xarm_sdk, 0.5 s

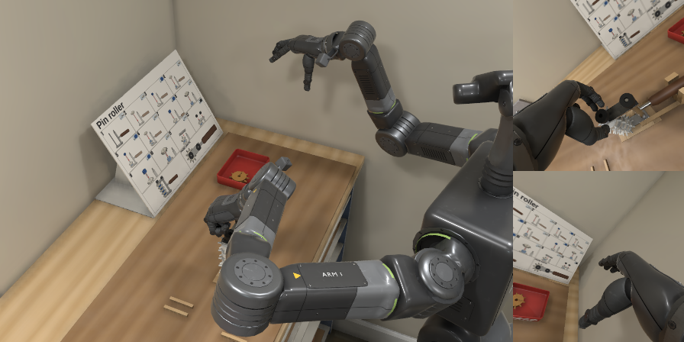R 598 -182 331, 38 -1 -92, 92 0 38, 96, tips 15 -12 123, 21 106 124, 4 106 125, -13 107 122, -28 104 102. L 456 230 160, 0 -1 -100, -98 -22 0, 33, tips 15 -23 124, 24 -71 125, 6 -71 125, -10 -40 66, -22 -39 59. Base. Camera -148 914 1100, 47 -61 -64, -78 -62 1
right.set_servo_cartesian([597.6, -181.7, 330.9, 157.4, 0.4, 90.0])
right.set_gripper_position(850)
right.move_thumb(15.0, -12.1, 123.1)
right.move_index(21.1, 105.7, 124.2)
right.move_middle(4.0, 106.3, 125.3)
right.move_ring(-12.5, 106.7, 121.6)
right.move_little(-28.1, 104.4, 102.2)
left.set_servo_cartesian([455.6, 229.6, 159.6, -179.9, -0.6, -77.3])
left.set_gripper_position(294)
left.move_thumb(14.8, -22.6, 124.1)
left.move_index(23.8, -70.8, 125.4)
left.move_middle(6.4, -70.9, 124.9)
left.move_ring(-10.1, -40.1, 66.2)
left.move_little(-21.6, -39.3, 59.2)
base.move(0.0, 0.0, 0.0)

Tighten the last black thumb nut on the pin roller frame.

right.set_servo_cartesian([597.6, -182.6, 330.7, 157.4, 0.4, 90.0])
right.move_thumb(14.9, -12.0, 123.1)
right.move_index(21.1, 105.6, 124.2)
right.move_ring(-12.6, 106.7, 121.6)
left.set_servo_cartesian([456.5, 229.0, 159.5, -180.1, -0.3, -16.3])
left.set_gripper_position(297)
left.move_thumb(14.9, -22.3, 124.0)
left.move_ring(-10.1, -40.1, 66.0)
left.move_little(-21.3, -39.3, 59.0)
base.move(-0.1, 0.0, 0.0)
